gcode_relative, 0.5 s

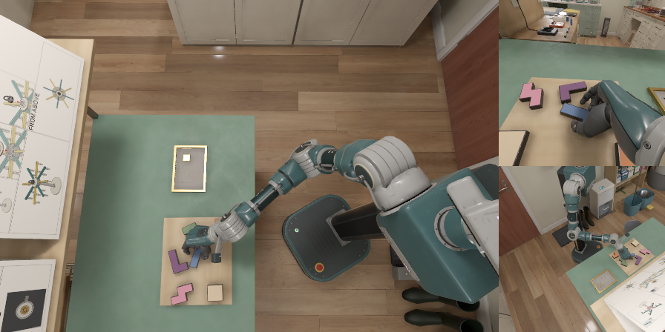R 561 -235 28, 38 37 -85, 69 -72 -1, 25, tips 15 20 125, 15 74 125, 6 44 75, -10 40 66, -21 39 60. Base. Camera 400 -165 1172, -13 -21 -97, -86 50 0

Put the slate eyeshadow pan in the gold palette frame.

G91 G1 X-0.5 Y0.8 Z-0.8 A0.0 B0.0 C0.0 S11.6
M100 (thumb) 0.2 8.3 0.1
M100 (index) 0.3 -8.2 0.1
